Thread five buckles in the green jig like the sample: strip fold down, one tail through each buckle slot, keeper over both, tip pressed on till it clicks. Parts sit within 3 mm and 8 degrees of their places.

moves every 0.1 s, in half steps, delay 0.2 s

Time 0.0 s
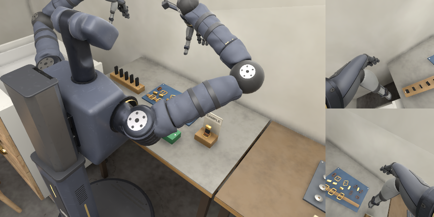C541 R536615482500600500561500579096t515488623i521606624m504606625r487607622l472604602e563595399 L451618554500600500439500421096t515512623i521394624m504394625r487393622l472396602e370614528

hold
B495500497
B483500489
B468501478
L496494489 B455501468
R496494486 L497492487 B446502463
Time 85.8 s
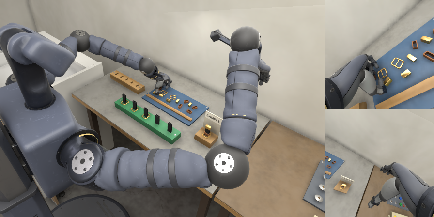C541 R570615416500600500574500568096t515488623i521606624m504606625r487607622l472604602e537607332 L508695511500600500433500426021t516478605i517427607m506457574r490459566l479460559e414625508

Lt501497501i500505500
hold
Lt501498501i500505500
Li501505500
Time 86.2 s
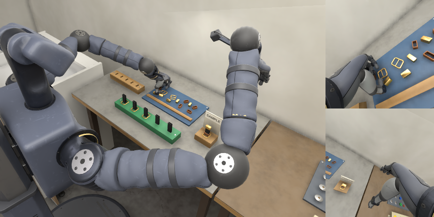C541 R570615416500600500574500568096t515488623i521606624m504606625r487607622l472604602e537607332 L508695511500600500433500426018t516476605i517430607m506457574r490459566l479460559e414625508

Lt501499501
Lt501498501i500499500
Lt501497501
Lt501497501
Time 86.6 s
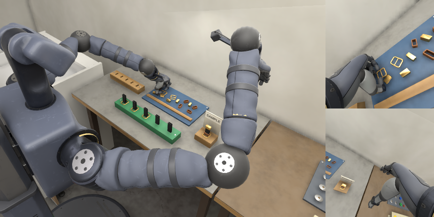C541 R571615416500600500574500568096t515488623i521606624m504606625r487607622l472604602e537607332 L508697511500600500433500426013t516474605i518435608m506457574r490459566l479460559e414626508

Lt501496500
hold
Lt500497500
hold
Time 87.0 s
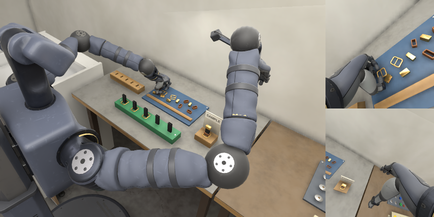C541 R570615416500600500574500568096t515488623i521606624m504606625r487607622l472604602e537607332 L507697510500600500433500426010t517470606i517433608m506457574r490459566l479460559e414626508

hold
Lt500499501
Lt500500501
Lt500502500i500503499m500500499
Lt501499499i501505498m500500497r500500497l500500498
L500498500t501498499i501506498
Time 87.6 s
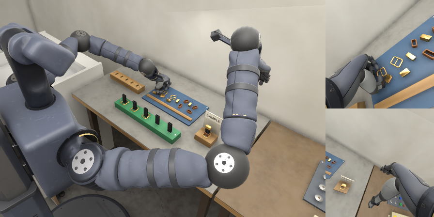C541 R570615416500600500574500568096t515488623i521606624m504606625r487607622l472604602e537607332 L507697510500600500433500426007t517467606i517432608m506457574r490459566l479460559e414626508

L500484500m500500497r500500497l501500497e498484499
L500464497t500497499i500503499m500500497r500500497
L499432489500506500500i500502500m500500497r500500497l501500498
L497410475500518500500t499501502i500501502m500500504r500500504l500501504
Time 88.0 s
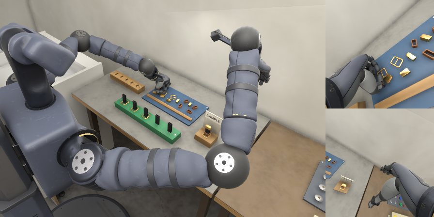C541 R571615416500600500574500568096t515488623i521606624m504606625r487607622l472604602e537607332 L507696511500600500433500426003t518465605i518438606m506457571r490460563l479460557e414625508

L496418448500538500500t499500502i500502502
L493444422500556500500t499499502i500503502e475472503
L494472438499544502500t500497500i500505500e483482502
L499490473t500497500i500505500
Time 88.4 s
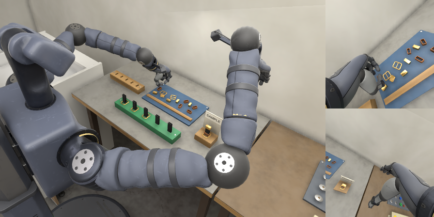C541 R570615416500600500574500568096t515488623i521606624m504606625r487607622l472604602e537607332 L507680505500600501423500436001t518464606i518439607m506457573r490460565l479461559e410618508

Li500505500
L502502501498500499500i501505500
Lt500497500
Lt500496500
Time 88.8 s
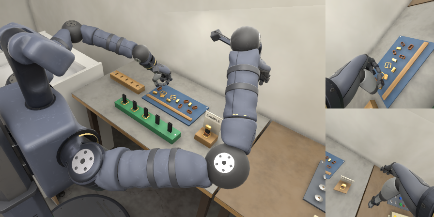C541 R571615416500600500574500568096t515488623i521606624m504606625r487607622l472604602e537607332 L506676497499600500412500452000t517461606i519445608m506457574r490460566l479461560e408615508

Lt500497500i499500502
L500500500t500507508i497489511
Lt496526517i496469517
Lt498542517i497455513
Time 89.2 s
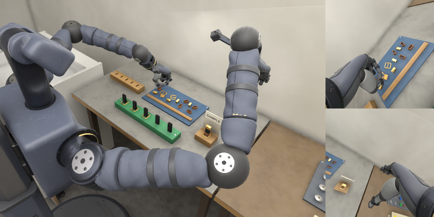C541 R570615416500600500574500568096t515488623i521606624m504606625r487607622l472604602e537607332 L506676497500600500412500452000t517459607i519447609m506457574r490460566l479461560e408615508

Lt497542508i498461504
Lt501526500i501479498
Lt501514497i501492498
hold
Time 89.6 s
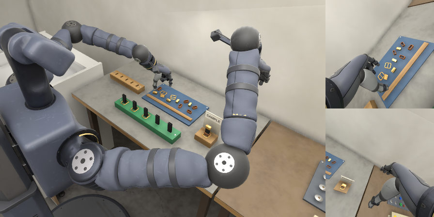C541 R570615416500600500574500568096t515488623i521606624m504606625r487607622l472604602e537607332 L506676497500600500412500452054t514499626i515403626m506457574r490460566l479461560e408615508

hold
hold
L497500513500494500500t500491501i500508501
L493502531500486500500t500488501i500512501
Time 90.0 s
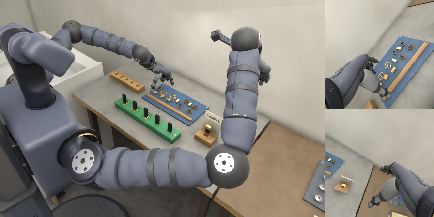C541 R571615416500600500574500568096t515488623i521606624m504606625r487607622l472604602e537607332 L506676497500600500412500452070t515512623i516396624m506457574r490460566l479461560e408615508

L490506556500474500500t499486501i499512501
L487512577500464500500t500488500
L487522577500464500500t500487500i500508499
L490532564502470501500t500487500i500509499e502510501
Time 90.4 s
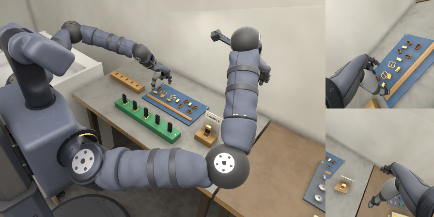C541 R570615416500600500574500568096t515488623i521606624m504606625r487607622l472604602e537607332 L505677503500600500417500444053t515501624i515408626m506457574r490460566l479461560e407616509

L494530539502482501500t500488500i500509499
L497524516t500490500i500512500
L499514502500498500500t500491500i500512500
Lt500501500i500502500
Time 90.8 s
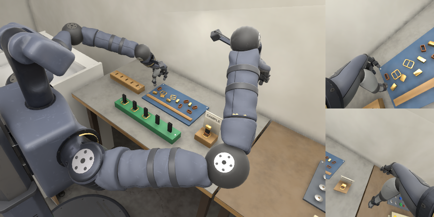C541 R570615416500600500574500568096t515488623i521606624m504606625r487607622l472604602e537607332 L503682516499600500431500427033t515485624i515418625m506457574r490460566l479461560e407618509

Lt500495499i500506499m500500498r500500498l500499498
Lt500497500i500503500m500500501r499500500l500499500
Lm500500501
Lt500499500m500500501r500500501l500500501
